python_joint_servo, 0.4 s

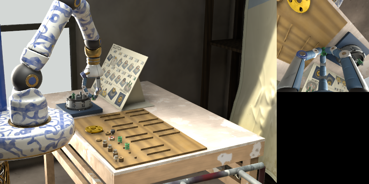R joints -23 29 31 112 -21 45 -48, 340 316 125, 0 0 -100, -41 91 0, 13, tips 0 -12 147, 13 8 146, -14 8 146. Torso joints 531. Base. Camera 144 -1590 708, 20 94 -29, 98 -21 1
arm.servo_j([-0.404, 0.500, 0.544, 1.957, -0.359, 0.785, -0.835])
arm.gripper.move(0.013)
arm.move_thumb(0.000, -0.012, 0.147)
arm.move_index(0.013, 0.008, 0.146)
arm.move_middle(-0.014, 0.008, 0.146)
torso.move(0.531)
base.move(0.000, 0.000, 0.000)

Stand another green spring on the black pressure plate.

arm.servo_j([-0.623, 0.643, 0.555, 1.691, -0.404, 0.919, -0.738])
arm.gripper.move(0.000)
arm.move_thumb(0.000, -0.007, 0.144)
arm.move_index(0.005, 0.004, 0.143)
arm.move_middle(-0.006, 0.004, 0.143)
